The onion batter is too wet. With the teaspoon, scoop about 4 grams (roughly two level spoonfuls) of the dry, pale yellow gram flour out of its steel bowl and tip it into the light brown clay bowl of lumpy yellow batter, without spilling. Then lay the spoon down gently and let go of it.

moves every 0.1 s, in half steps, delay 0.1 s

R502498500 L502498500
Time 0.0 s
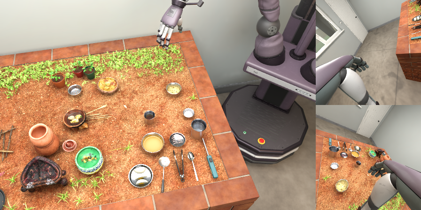C553 R513715506500600500445500416114t515476637i521609641m504609641r487610636l472611618e610644558 L674724362500600500555500584114t515524637i521391641m504391641r487390636l472389618e727644463

Rm500498500
Ri498500500m500476498r500488501l500497502
Ri496500500m501443479r501451491l498472508
Ri495500500m502434452r502429464l501433494
Ri496500500m502456447r504441438l505425459
R501498502m502483464r502472451l506455439
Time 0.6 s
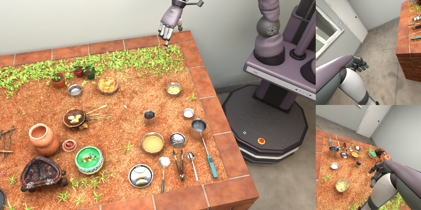C553 R513715506500600500445500416084t515475637i516609641m506539596r490537599l473542610e610644558 L674724362500600500555500584114t515524637i521391641m504391641r487390636l472389618e727644463

Rr502494477
Rm500499495r501499492l501504482
Rt500501500i500499500r500501494l501501495
R496510483t500511502i500488500
R485528453t500514502i500488500
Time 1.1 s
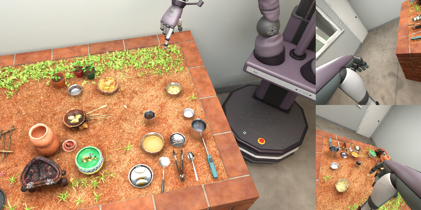C553 R513715505500600500445500417078t515477638i515606641m506535580r491532571l477532563e609644558 L674724362500600500555500584114t515524637i521391641m504391641r487390636l472389618e727644463

R478544422t500515502i500488500
R475550409500502500500i500488500
R481552404500504502500i500488499
R485552402500506502500i500488494
R490552399498506501500t500504498i500488486
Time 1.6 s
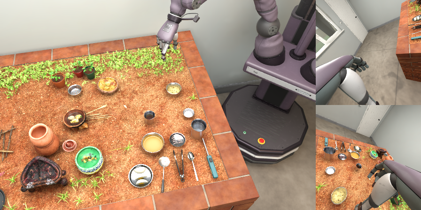C553 R508725489501600501444501417052t515494641i515586640m506535580r491532570l477531563e600648555 L674724362500600500555500584114t515524637i521391641m504391641r487390636l472389618e727644463

R493552397498506501500t500508496i500488484
R497550396498508501500t500511490i500489489
R502550393500510502500t499511486i500489496
R507550390500512502500t500510486i501489499
R509550389500512502500t500512491i501493500
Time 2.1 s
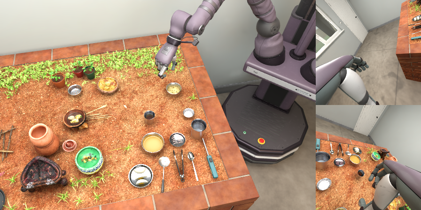C553 R507737466500600500439501421029t515507628i515566623m506535580r491532570l477531563e589653546 L674724362500600500555500584114t515524637i521391641m504391641r487390636l472389618e727644463

R513550388498514501500t500509496i500495500
R518548387498516501500t501512499i500496500
R525546385498520501500t500505500i500499500
R533544385500526502500t500504499i501493497m500500498r500500498l500501498
R540538390500534502500t500499500i500499500m501500500r500500499l501500500e519518398
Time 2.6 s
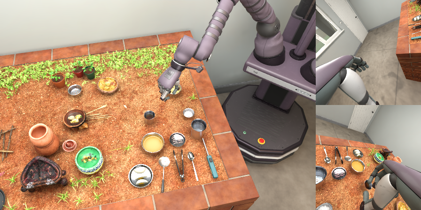C553 R510748440500600500430500429011t516522622i516560623m506535580r491532570l477531563e583659529 L674724362500600500555500584114t515524637i521391641m504391641r487390636l472389618e727644463

R546532398499540504500t501502500i500499500m500500501e529516398
R548526405497544503500t500501500i500499500m500500501r500500501l500500501
R549524409497546503500t501511497i502489495m500501497r500500498l500501498
R549528411497546503500t500501500i500499500m500501500r500500501l499500500
R549534411500544502500t500500501i499503501m500500501r500500501
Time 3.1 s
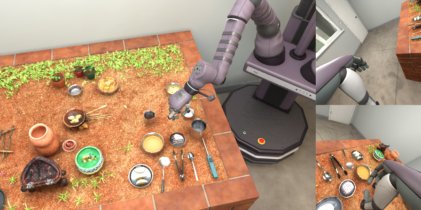C553 R520755418498600499412498453001t516528620i517552620m507535578r491532569l478532562e589663508 L674724362500600500555500584114t515524637i521391641m504391641r487390636l472389618e727644463

R546542413500536502500t500497501l500500501
R543550418500528502500
R536556429500522502500
R530558437500518502500 L501498504
R524558446500512502500
